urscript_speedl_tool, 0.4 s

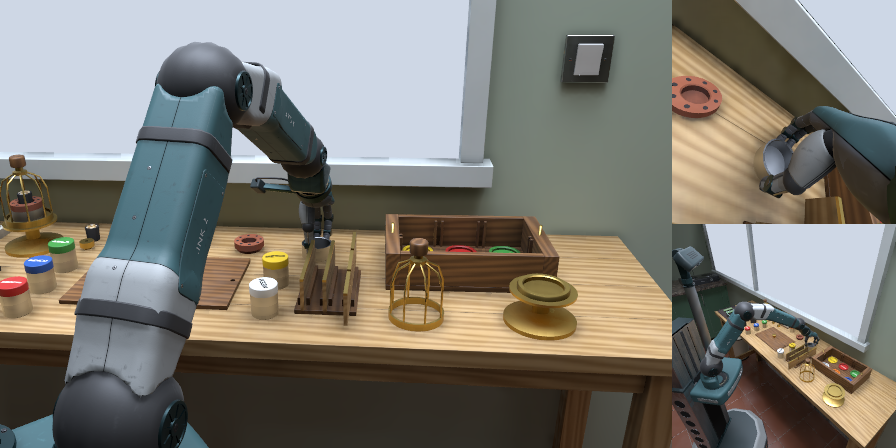R -42 490 1098, 0 100 0, 27 0 96, 53, tips 15 8 124, 24 76 125, 6 77 125. Camera 516, 0 38 92, 100 1 0

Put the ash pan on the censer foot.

speedl(in_tool([-0.003, -0.002, -0.036, 0.00, 0.00, 0.00]), a=5)
rq_move(159)
set_thumb([0.002, 0.035, -0.006])
set_index([-0.002, -0.021, -0.004])
set_middle([0.000, -0.020, -0.006])
